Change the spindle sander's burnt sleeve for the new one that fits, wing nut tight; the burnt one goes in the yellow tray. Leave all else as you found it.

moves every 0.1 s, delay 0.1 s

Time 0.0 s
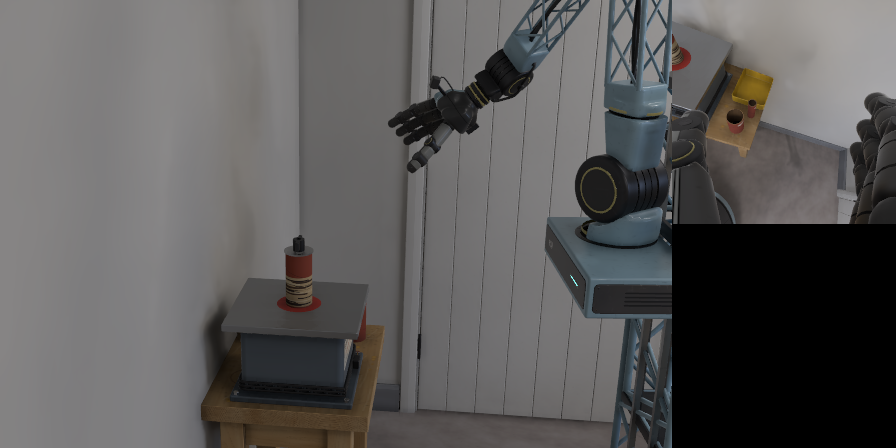C518 R543627766423563506491479597152t500408676i530590678m500590678r470590678e643503693

hold
R493501492497502498500t500503500i500497500m500497500r500497500
R483502481492506495500t500507500i500493500m500493500r500493500
R477502474490509492500t500510500i500490500m500490500r500490500
R477502474491509492500t500510500i500489500m500489500r500489500
R478502475492508493500t500509499i500490499m500490499r500490499
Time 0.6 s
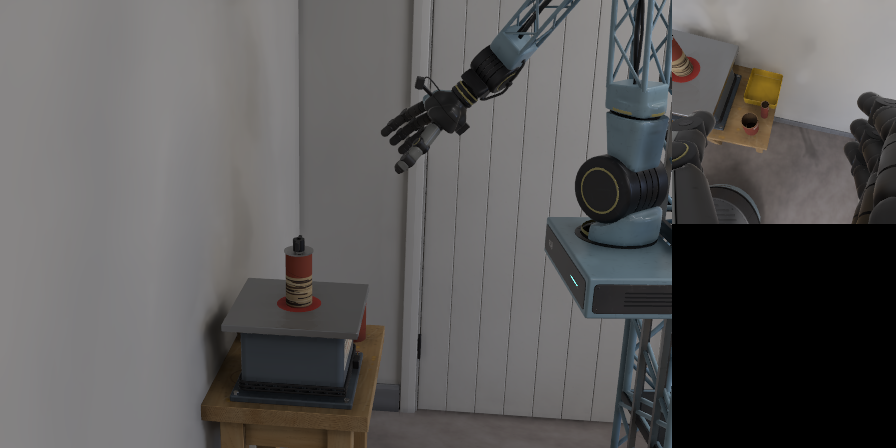C518 R535629756430571506500492600139t500417677i530580679m500580679r470580679e644503690

R479502476491508493500t500508499i500490499m500490499r500490499
R480502478492508494500t500507500i500490500m500490500r500490500
R482501480493508494500t500506500i500489500m500489500r500489500
R483502480493508494500t500507500i500489500m500489500r500489500
R482501480494508494500t500508500i500488500m500488500r500488500
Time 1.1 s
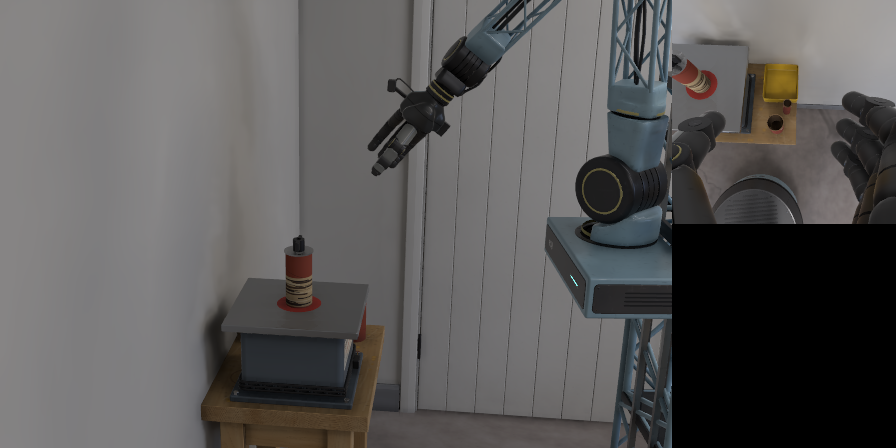C518 R526630745440579505514505599112t500428676i530563678m500563678r470563678e642503690

R483502481494508494500t500509499i500488500m500488500r500488500
R483502481494508495500t500509499i500488500m500488500r500488500
R484502481494508495500t500509500i500488500m500488500r500488500
R483502482494508495500t500510500i500488500m500488500r500488500
R483502482494508494500t500510500i500488500m500488500r500488500
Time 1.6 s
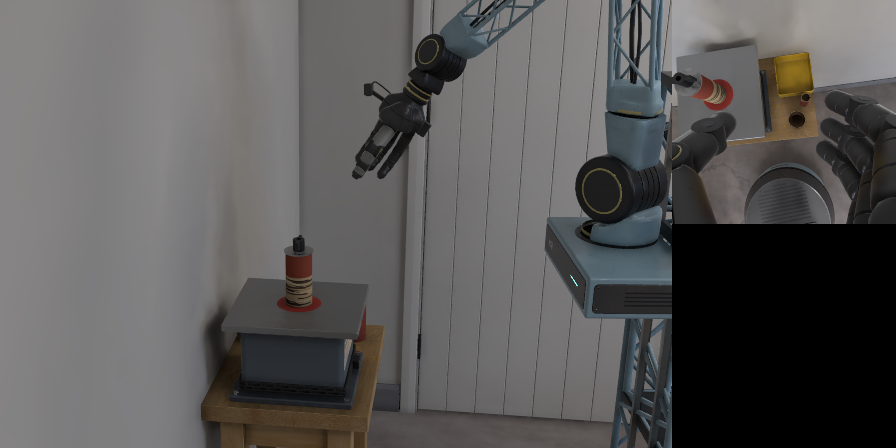C518 R517631734449586505529512595083t500439676i530546678m500546678r470546678e637503692

R483502481495508494500t500511500i500488500m500488500r500488500
R482502480495508494500t500510500i500489500m500489500r500489500
R482502479495509494500t500511500i500495500m500495500r500495500
R481502480495509494500t500511500i500496500m500496500r500496500
R481502479495509494500t500512500
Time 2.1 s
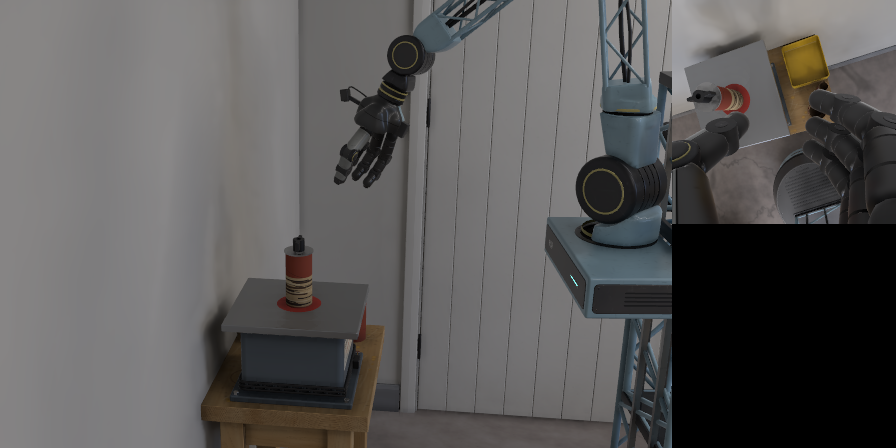C518 R508632724459591504545516588056t500454676i530533678m500533678r470533678e629504699

R479503476494511493500t500512500
R475503473494513492500t500503500i500497500m500497500r500497500e471507520
R473504471494514491500t500501500i500499500m500499500r500499500
R470504468495515490500t500502500
R468504464495516489500t500504499i500499500m500499500r500499500
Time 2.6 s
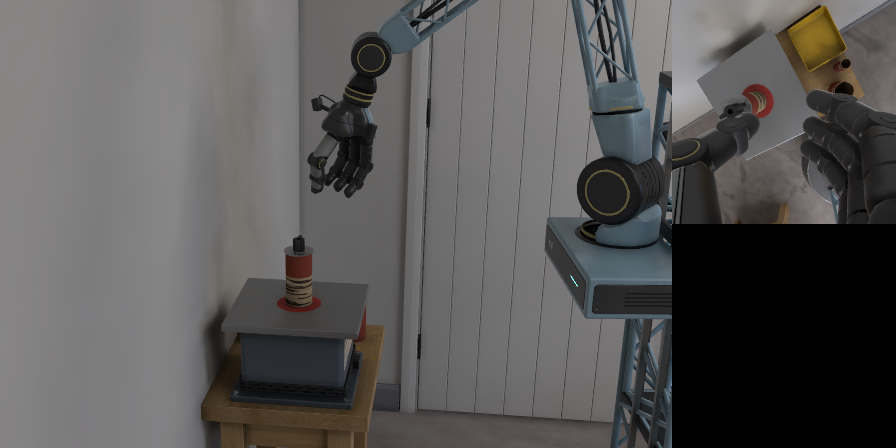C518 R494634707477597502569515571045t500463676i530531678m500531678r470531678e613508707

R465505461495518489500t500509498i500497499m500497499r500497499
R464505461495520488500t500503500i500501500m500501500r500501500
R465505461496519488500
R468505465498516490500e450524500
R478504475499512493500
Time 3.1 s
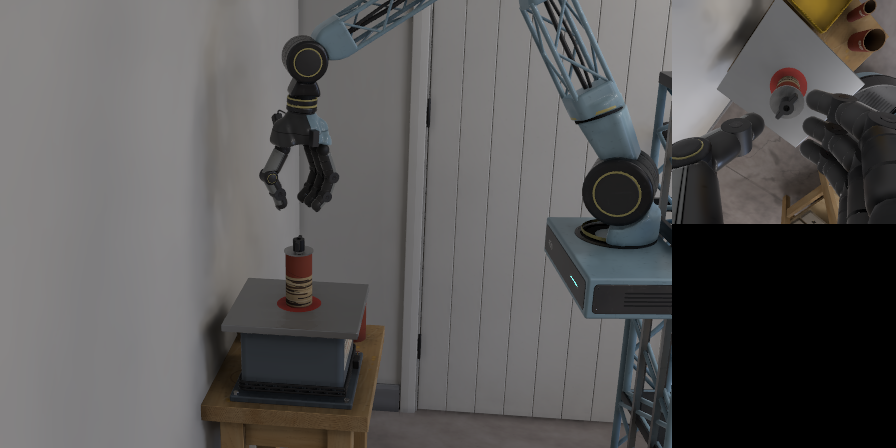C518 R478637687498600501590501544041t500466676i530531678m500531678r470531678e585519709

R490501488
R498500497
R501499500500500500500
hold
hold
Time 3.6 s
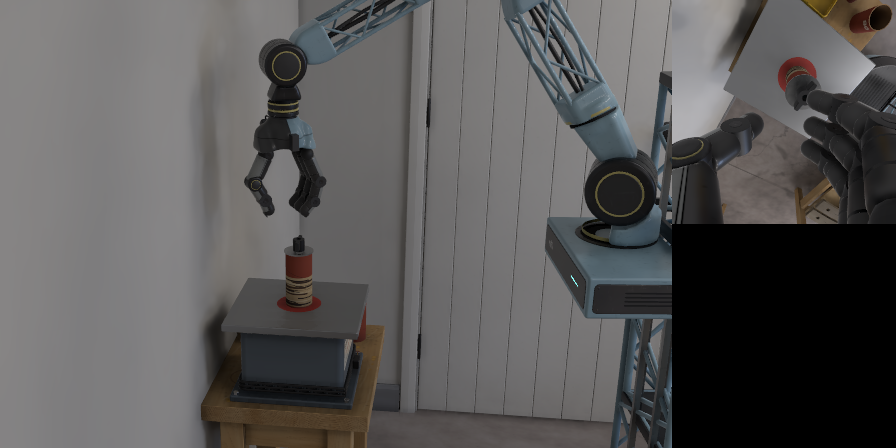C518 R477637685500600501591499541042t500466676i530531678m500531678r470531678e580522708

R505510504499501500500e502498496
R511521508499502500500e503497492
R515530510500503500500e502497488
R516532510500503500500e500498486
R511529507500502500500e497500486
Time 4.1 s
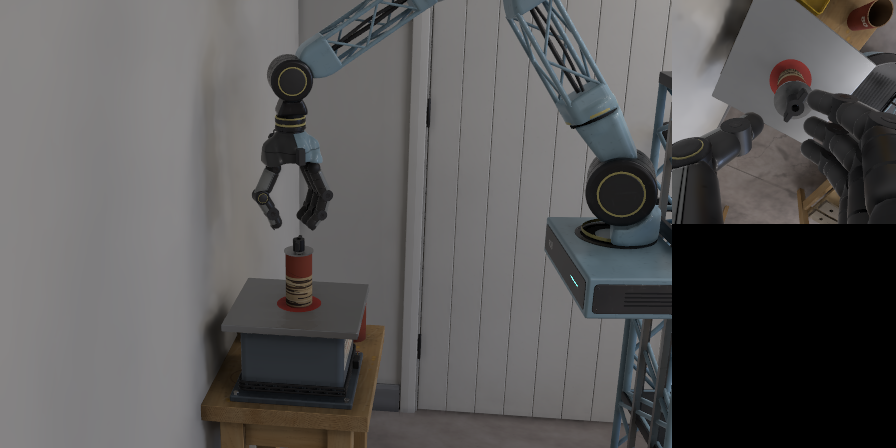C518 R483650689500600500593500538042t500466676i530531678m500531678r470531678e580521704

R505524503
R501517500
R501513501e495502495
hold
R500502499
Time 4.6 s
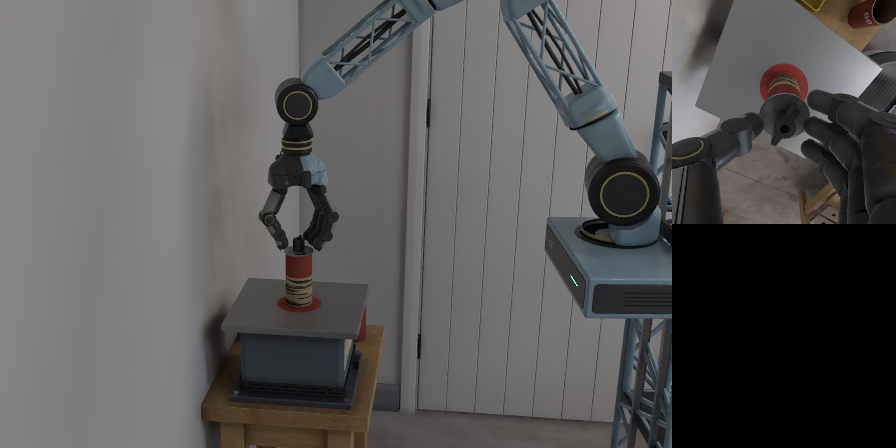C518 R483657690500600500593500537042t500466676i530531678m500531678r470531678e578522700

hold
hold
Rt500511500m500495501
Rm500492500
Rt500511500m500492499
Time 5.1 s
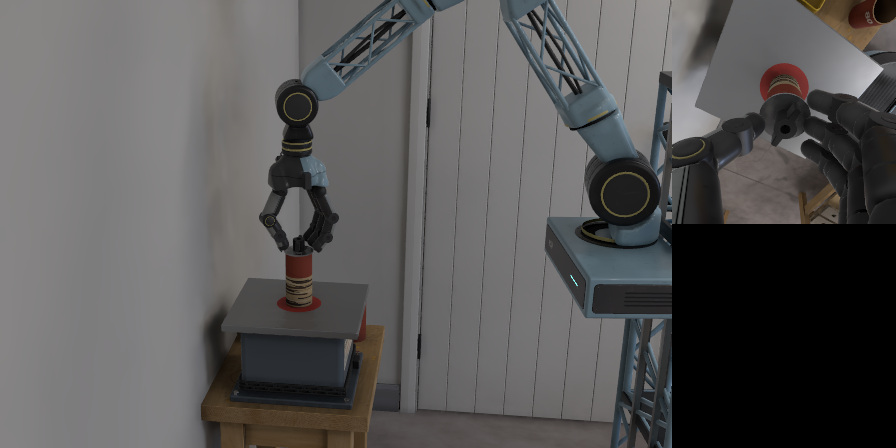C518 R483657689500600500593500537032t500473676i530531678m500528679r470531678e578522700

Rt500509500m500491499
Rm500491499
Rm500492499
Rt500505499m500491498
Rt500507498m500491497
Rt500509497
Rt500510497
Rt500512496
hold
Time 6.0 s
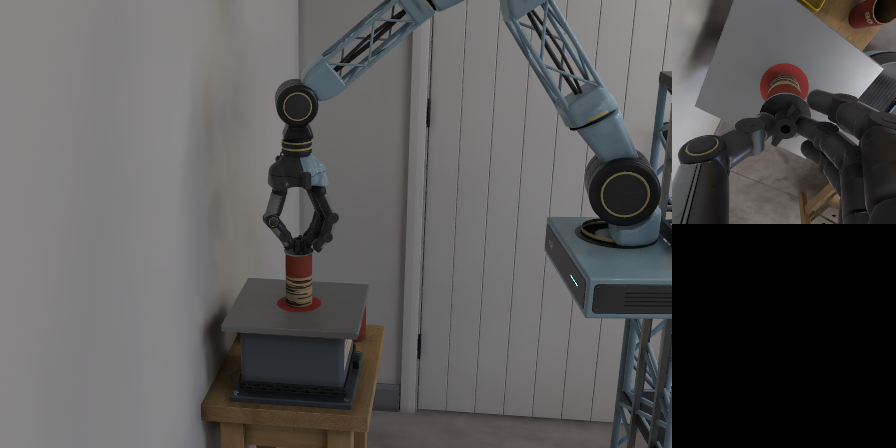C518 R483657689500600500593500537017t500481676i530531678m500521678r470531678e578522700

R501500500500499500500
R501500500500490500500
R501500500500478500500
R501500500500465500500
R501500500500456500500e501502516
R502500499500452500500t500501499
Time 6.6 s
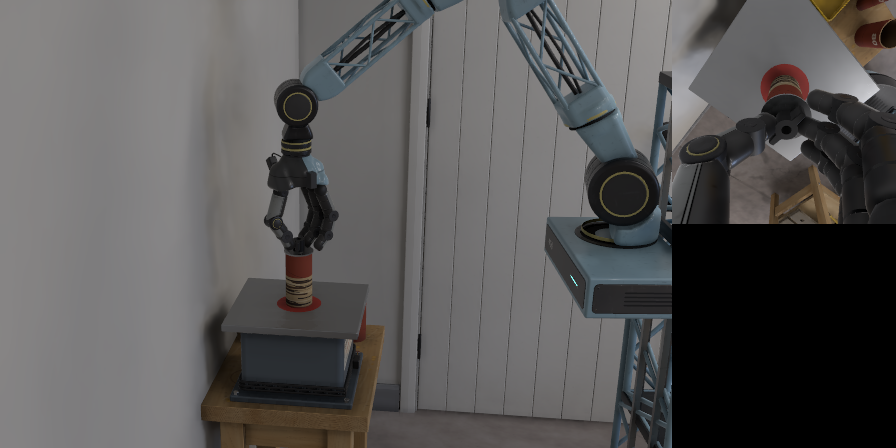C518 R483657689500600500567500574019t500481676i530531678m500523678r470531678e577523704

R502500500500452500500
R501500500499455500500t500502498
R501500500499461500500t500505498e500503517
R501500500500476500500t500507497
R500500499500491500500t500510497
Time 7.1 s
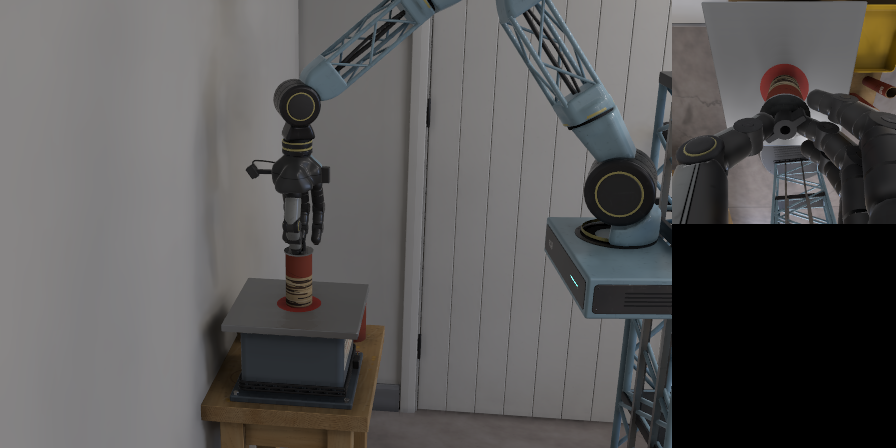C518 R483657689500600500504500600020t500478676i530531678m500521678r470531678e577524711

R500500499
hold
Rt500501500m500492498
Rm500497499
R500499500t500500499m500501500
R500499500t500500499i500501500r500501500
Rt500499500i500502500m500501500r500502500
R501500502t500499500m500501500
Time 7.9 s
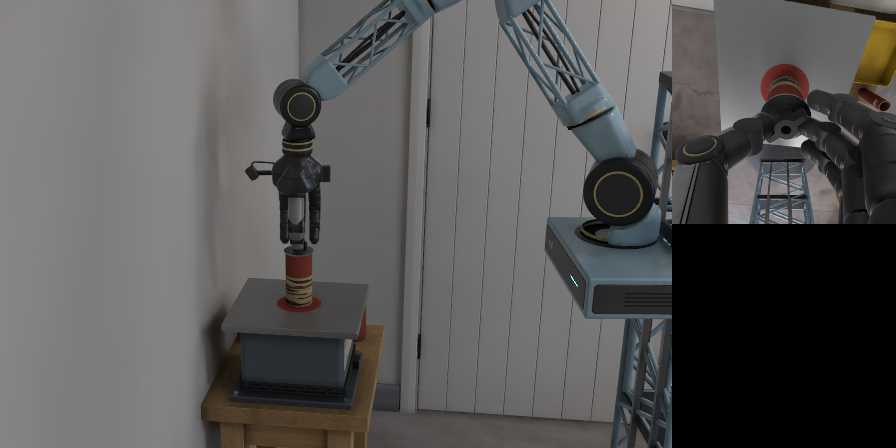C518 R483657689500600500503500600022t500478676i530532678m500524679r470532678e577524711

R501500503t500497500i500504500m500503500r500504500
R504500505t500492500i500506500m500508500r500506500
R507500506t500484499i500509500m500510499r500509500
R515500511t500483499i500507500r500507500
R521500517t500486499i500503500r500503500
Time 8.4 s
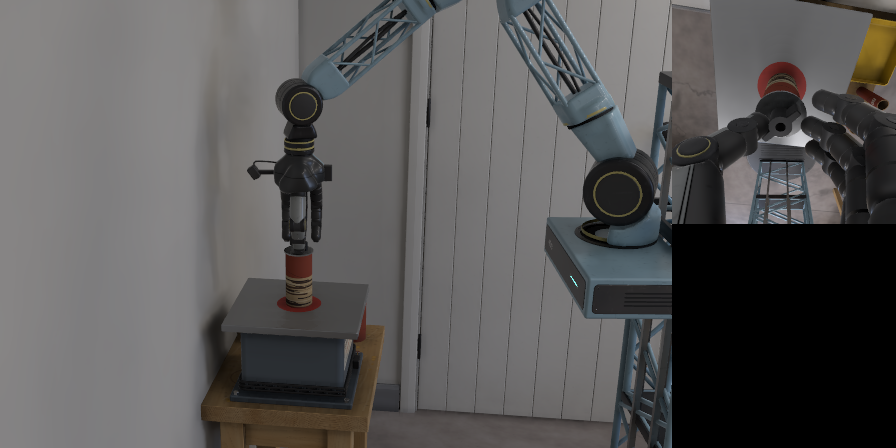C518 R485657691500600500503500600041t500467676i530539678m500532678r470539678e580522712

R518500524t500491499m500502500
R509500529i500498500r500498500
R494500528t500501499
R482500524t500505499i500497500r500497500
R473500513t500507499i500497500r500497500e482513511
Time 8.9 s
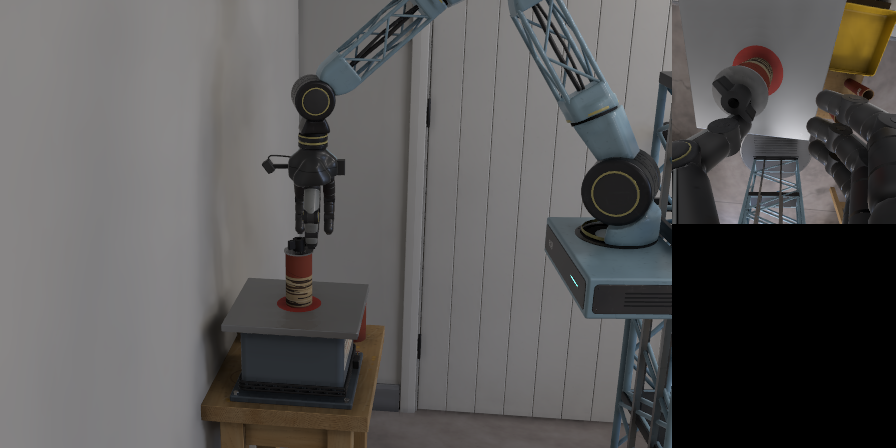C518 R489657704500600500502500600058t500454675i530540678m500535678r470540678e582522716

R467500501t500507500i500496500r500496500
R472501484t500504501
R481500473t500503501i500497500r500497500
R495499469
R508500471t500500501
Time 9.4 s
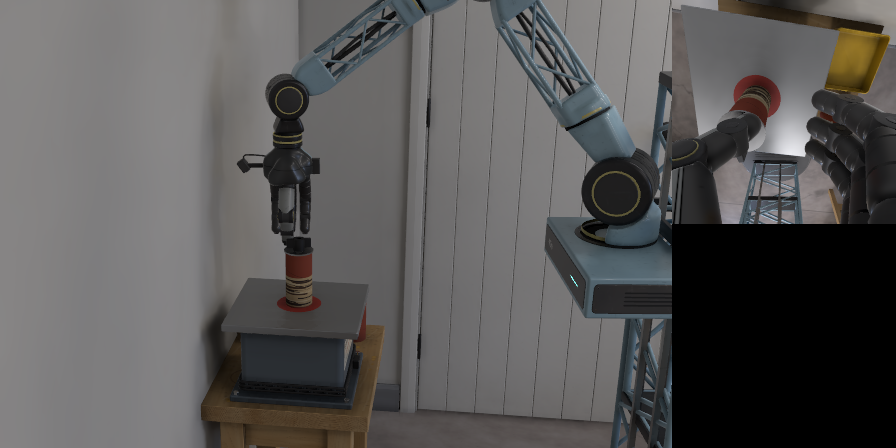C518 R477657699500600500502500600046t500465675i530536678m500535678r470535678e574527715

R521500478
R528499488t500498501
R529499503t500497501e521487501
R526499515t500498501e520490507
R515500525t500499501
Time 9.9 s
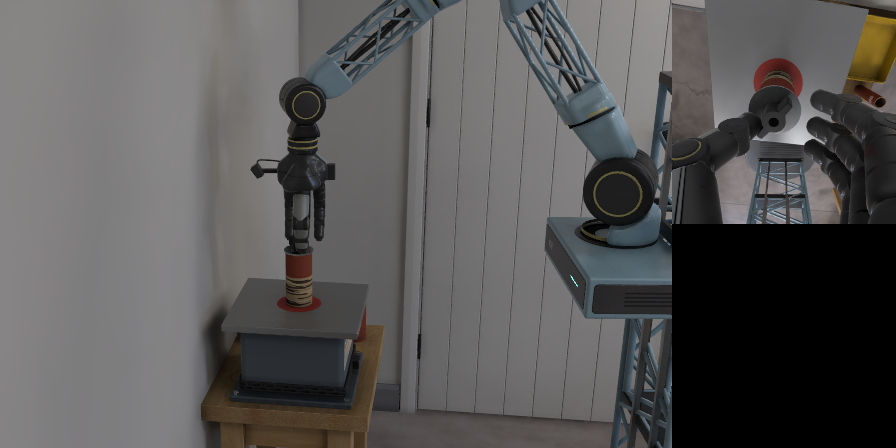C518 R489657695500600500503500600049t500462676i530535678m500535678r470535678e583521713

R503499530
R489500528t500502500
R479500521
R472500508t500504499
R470500495
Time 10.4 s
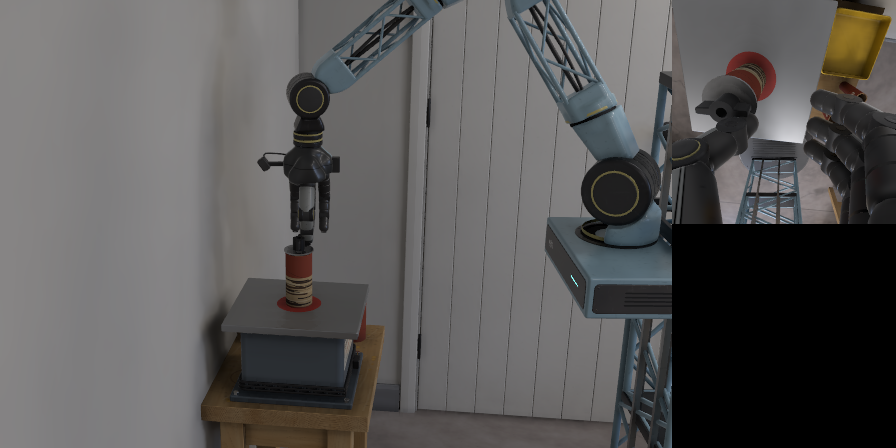C518 R483656706500600500502500600049t500463677i530535678m500535678r470535678e579524718

R476500482t500502499
R485500473
R500499469e497499490
R511500471t500498500
R512500483t500497500
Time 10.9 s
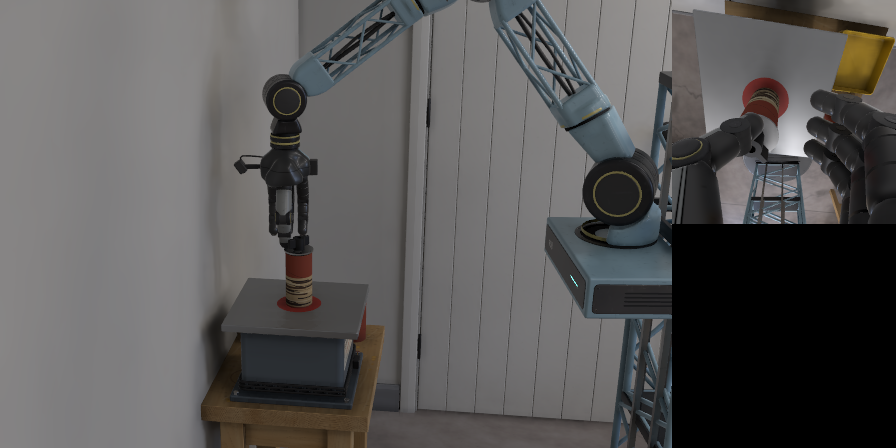C518 R478656695500600500503500600045t500466675i530535678m500535678r470535678e575526714

Rt500496500
R501500498t500496501
hold
hold
hold
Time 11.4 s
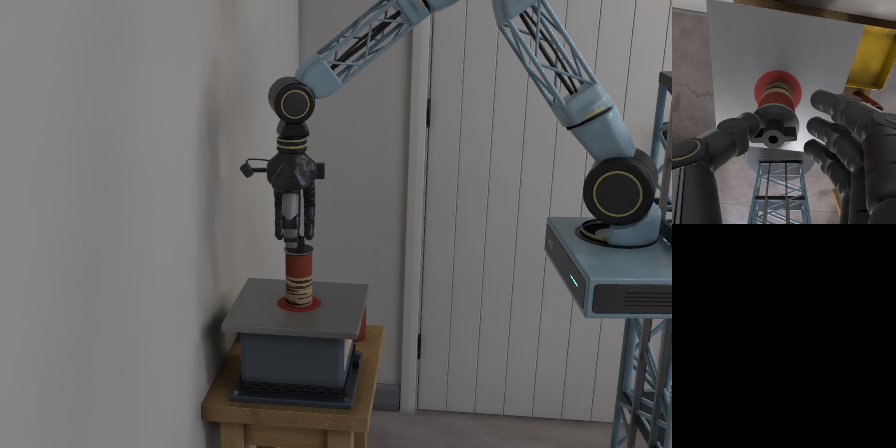C518 R480656692500600500503500600049t500462676i530535678m500535678r470535678e576525713

R513500500
R525500501
R530499510
R523499520t500501500
R510500528
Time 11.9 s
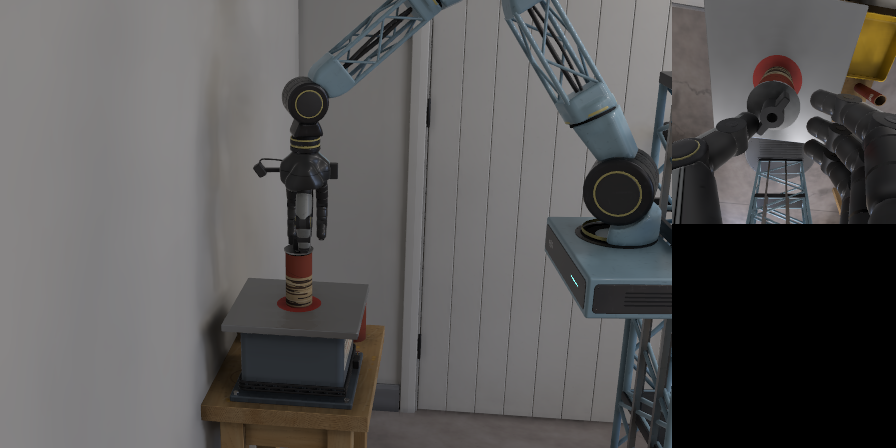C518 R490656696500600500503500600051t500460676i530535678m500535678r470535678e584520713

R497499530t500503499
R484500525e491509515
R475500516t500504499
R471500503
R472500488t500503499
